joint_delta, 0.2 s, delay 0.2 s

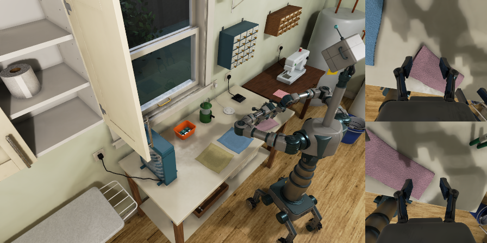R joints 97 36 -92 118 -109 80 47, 489 -79 77, 35 11 -93, 58 -81 13, 64. L joints 89 33 -84 119 64 -96 -60, 485 95 74, 38 6 -92, 57 -80 19, 64. Torso joints 294. Base. Camera -581 1272 1421, 68 -31 -67, -44 -90 -3

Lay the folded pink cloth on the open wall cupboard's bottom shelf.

R459495517514396523779507 L512527458521439577262507
